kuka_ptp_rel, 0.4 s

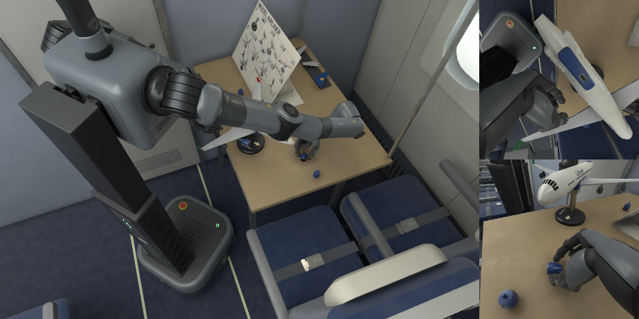R joints 33 49 -45 23 -84 100 65, 387 -453 872, -52 -10 -85, -7 99 -7, 12, tips 16 27 124, 25 68 125, 6 43 70, -13 41 61. L joints 48 42 -86 112 -115 31 -15, 280 -136 978, -5 -98 -17, 6 -17 98, 17, tips 16 -30 123, 25 -64 125, 6 -63 124, -13 -40 67. Torso joints 814. Base. Camera -320 -660 1939, 44 33 -84, 52 -85 -6

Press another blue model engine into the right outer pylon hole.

R: PTP_REL {A1 -0.04, A2 0.03, A3 0.02, A4 0.07, A5 0.01, A6 -0.01, A7 0.02}
R: GRIP(20.4)
R: SET_thumb({thumb_x 1.0, thumb_y -4.3, thumb_z -0.1})
R: SET_index({index_x 1.0, index_y 2.6, index_z 0.0})
R: SET_middle({middle_x 0.0, middle_y -0.1, middle_z 4.6})
R: SET_ring({ring_x -0.1, ring_y -1.0, ring_z 4.2})
L: GRIP(16.8)
